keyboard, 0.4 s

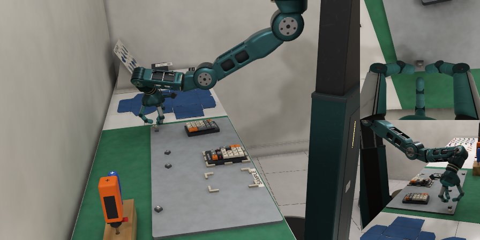R -163 615 1424, 0 100 0, -48 0 -88, 25, tips 0 -21 137, 18 10 137, -18 10 136. Base. Camera 663, -4 39 92, 100 9 0

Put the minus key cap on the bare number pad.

> f15 l1
